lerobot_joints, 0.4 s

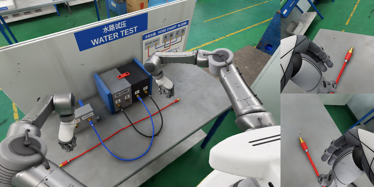R joints 93 50 -98 69 -71 105 0, 622 -255 119, 9 6 -99, -83 -54 -11, 29, tips 15 28 134, 26 73 136, 7 73 135, -11 43 72. L joints 103 54 -123 70 -61 94 -13, 622 337 120, 9 -6 -99, 82 -56 11, 29, tips 15 -28 134, 26 -73 135, 7 -73 135, -11 -44 72. Torso joints 692. Base. Camera 126 238 876, 57 -36 -74, -54 -84 -1
{"right_j1.pos": 92.6, "right_j2.pos": 49.9, "right_j3.pos": -98.4, "right_j4.pos": 69.3, "right_j5.pos": -71.1, "right_j6.pos": 104.7, "right_j7.pos": 0.5, "right_grip.pos": 28, "right_thumb_x.pos": 14.9, "right_thumb_y.pos": 28.1, "right_thumb_z.pos": 134.2, "right_index_x.pos": 25.7, "right_index_y.pos": 73.1, "right_index_z.pos": 135.9, "right_middle_x.pos": 6.7, "right_middle_y.pos": 73.4, "right_middle_z.pos": 135.0, "right_ring_x.pos": -10.7, "right_ring_y.pos": 43.4, "right_ring_z.pos": 71.7, "left_j1.pos": 103.5, "left_j2.pos": 54.3, "left_j3.pos": -123.4, "left_j4.pos": 70.1, "left_j5.pos": -60.6, "left_j6.pos": 93.6, "left_j7.pos": -12.8, "left_grip.pos": 28, "left_thumb_x.pos": 14.9, "left_thumb_y.pos": -28.2, "left_thumb_z.pos": 134.0, "left_index_x.pos": 25.8, "left_index_y.pos": -73.2, "left_index_z.pos": 135.1, "left_middle_x.pos": 6.9, "left_middle_y.pos": -73.0, "left_middle_z.pos": 135.3, "left_ring_x.pos": -10.9, "left_ring_y.pos": -43.6, "left_ring_z.pos": 71.7, "t1.pos": 692.1, "forward.pos": 0.0, "left.pos": 0.0, "turn_left.pos": 0.0}

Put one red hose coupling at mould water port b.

{"right_j1.pos": 88.2, "right_j2.pos": 54.4, "right_j3.pos": -99.4, "right_j4.pos": 64.5, "right_j5.pos": -63.7, "right_j6.pos": 107.2, "right_j7.pos": 16.3, "right_grip.pos": 28, "right_thumb_x.pos": 15.3, "right_thumb_y.pos": 28.3, "right_thumb_z.pos": 134.6, "right_index_x.pos": 25.6, "right_index_y.pos": 73.0, "right_index_z.pos": 135.9, "right_middle_x.pos": 6.7, "right_middle_y.pos": 73.4, "right_middle_z.pos": 134.9, "right_ring_x.pos": -10.7, "right_ring_y.pos": 43.4, "right_ring_z.pos": 71.8, "left_j1.pos": 98.7, "left_j2.pos": 56.7, "left_j3.pos": -125.7, "left_j4.pos": 62.5, "left_j5.pos": -53.1, "left_j6.pos": 99.0, "left_j7.pos": 0.8, "left_grip.pos": 28, "left_thumb_x.pos": 14.7, "left_thumb_y.pos": -28.0, "left_thumb_z.pos": 134.1, "left_index_x.pos": 25.8, "left_index_y.pos": -73.2, "left_index_z.pos": 135.1, "left_middle_x.pos": 6.9, "left_middle_y.pos": -73.2, "left_middle_z.pos": 135.3, "left_ring_x.pos": -10.9, "left_ring_y.pos": -43.6, "left_ring_z.pos": 72.0, "t1.pos": 692.2, "forward.pos": 0.3, "left.pos": 0.0, "turn_left.pos": 0.0}
